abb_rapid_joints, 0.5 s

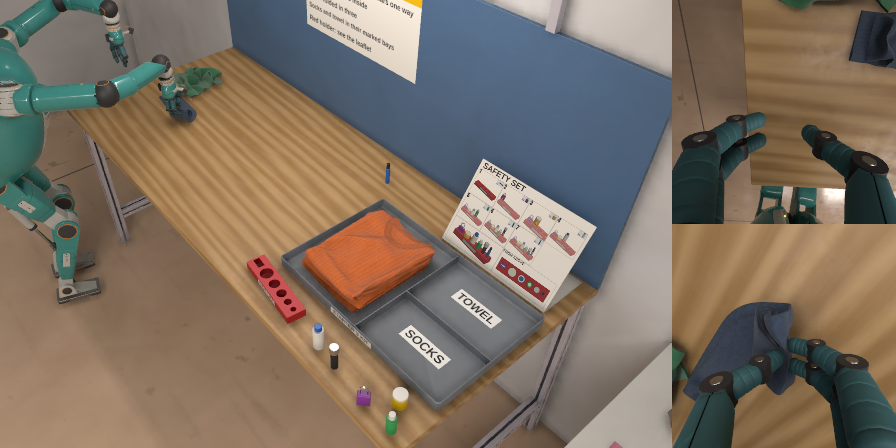R joints 104 48 -78 70 -87 75 -10, 640 -141 63, 13 11 -99, -59 -79 -17, 1, tips 0 -8 143, 12 11 146, -12 10 145. L joints 107 66 -69 102 -80 95 -16, 497 188 161, 0 1 -100, 25 -97 -1, 35, tips 0 27 146, 12 -26 147, -12 -25 147. Torso joints 426. Base. Camera 300 -2466 1488, 30 67 -68, 91 -42 -1
T_ROB_R: MoveAbsJ [103.6,48.4,-78.5,69.6,-86.8,74.8,-9.6], vmax, fine, tool0;
T_ROB_R: g_MoveTo 1.2;
T_ROB_R: Set_thumb [0.0,-8.0,142.9];
T_ROB_R: Set_index [11.5,10.9,145.5];
T_ROB_R: Set_middle [-11.5,9.8,145.3];
T_ROB_L: MoveAbsJ [106.7,66.3,-69.5,101.7,-79.9,94.8,-15.5], vmax, fine, tool0;
T_ROB_L: g_MoveTo 35.1;
T_ROB_L: Set_thumb [0.0,26.5,145.7];
T_ROB_L: Set_index [11.5,-25.9,147.1];
T_ROB_L: Set_middle [-11.5,-25.5,146.7];
Set_torso [426.5];
Set_base [0.0,0.0,0.0];

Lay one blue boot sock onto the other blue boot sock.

T_ROB_R: MoveAbsJ [106.7,44.0,-79.0,65.5,-88.9,75.8,-17.5], vmax, fine, tool0;
T_ROB_R: g_MoveTo 0.0;
T_ROB_R: Set_thumb [0.0,7.8,134.7];
T_ROB_R: Set_index [11.5,-4.0,139.4];
T_ROB_R: Set_middle [-11.5,-4.1,139.2];
T_ROB_L: g_MoveTo 35.3;
T_ROB_L: Set_thumb [0.0,26.6,145.6];
T_ROB_L: Set_index [11.5,-26.0,147.0];
T_ROB_L: Set_middle [-11.5,-24.9,146.6];
